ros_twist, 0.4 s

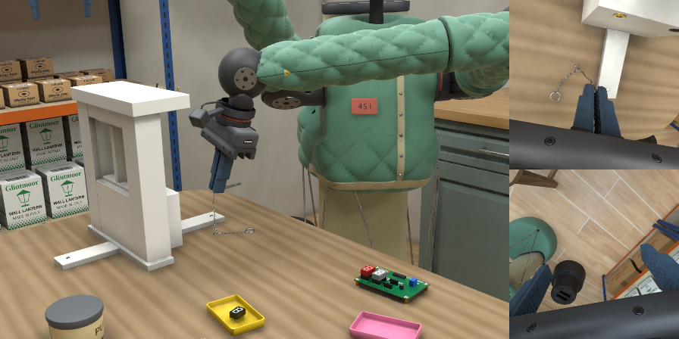R 248 -769 390, 0 0 -100, 0 -100 0, 110. L 659 -393 89, -6 -27 -96, -81 -55 21, 4. Camera 1704 -303 421, -96 -2 -28, -1 100 -4

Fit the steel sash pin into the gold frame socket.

right_twist: {linear: {x: 0.000, y: -0.001, z: -0.001}, angular: {x: 0.00, y: 0.00, z: 0.00}}
right_gripper: {position: 0.110}
left_twist: {linear: {x: 0.000, y: 0.001, z: 0.002}, angular: {x: -0.12, y: -0.50, z: -1.74}}
left_gripper: {position: 0.000}
